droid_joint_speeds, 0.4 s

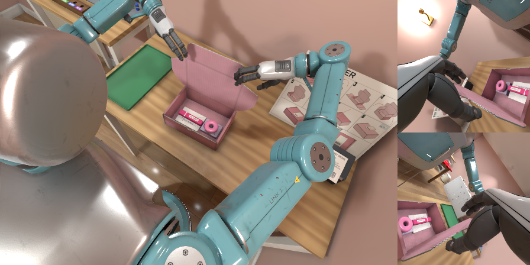R joints 87 21 -60 39 127 -103 -105, 558 -129 1059, 0 49 -87, -57 72 40, 71, tips 15 4 124, 21 89 125, 4 90 125. L joints 75 32 -45 65 119 -92 -89, 538 139 1060, 9 -48 -87, 45 80 -40, 71, tips 15 -4 124, 22 -90 126, 4 -89 125. Torso joints 303. Base. Camera 113 -226 1553, 39 24 -89, 56 -83 2

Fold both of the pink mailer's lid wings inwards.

[-0.13, 0.12, 0.02, 0.25, -0.04, 0.27, 0.10, 0.26, 0.000, 0.000, 0.000, 0.000, 0.000, 0.000, 0.000, 0.000, 0.000, -0.09, 0.05, -0.03, 0.11, -0.08, 0.22, 0.05, 0.26, 0.000, 0.000, 0.000, 0.000, 0.000, 0.000, 0.000, 0.000, 0.000, -0.001, 0.000, 0.000, 0.000]
